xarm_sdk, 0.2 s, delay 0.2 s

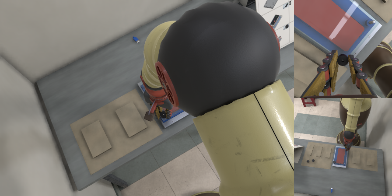R 458 -275 67, 0 0 -100, -98 -21 0, 24. Base. Camera 237 -27 900, 33 -29 -90, -82 -55 -13
arm.set_servo_cartesian([458.5, -275.2, 67.0, 179.8, 0.0, -77.7])
arm.set_gripper_position(152)
base.move(0.0, 0.0, 0.0)

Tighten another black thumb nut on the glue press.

arm.set_servo_cartesian([459.3, -273.9, 67.2, 179.7, -0.1, -129.4])
arm.set_gripper_position(90)
base.move(0.0, 0.1, 0.0)
